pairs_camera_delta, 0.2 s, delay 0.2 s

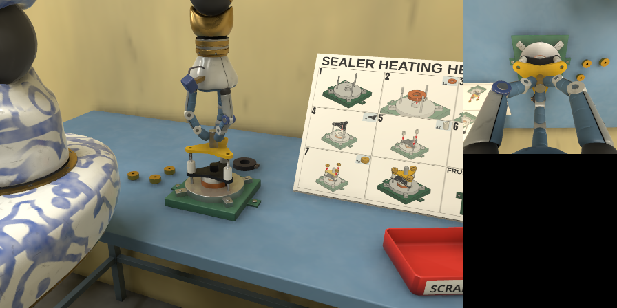R -34 -41 770, 0 92 39, -60 -31 73, 13, tips 0 -15 146, 13 7 146, -12 7 146. Base. Camera 404, 0 -92 -39

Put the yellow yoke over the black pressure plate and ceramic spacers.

position x=-1 y=-1 z=+2 rotation rx=-0.5 ry=-0.4 rz=-0.4 grip=-12 thumb thumb_x=+0 thumb_y=+8 thumb_z=-4 index index_x=-11 index_y=-6 index_z=-6 middle middle_x=+10 middle_y=-5 middle_z=-5 | base forward=+0 left=+0 turn_left=+0.0
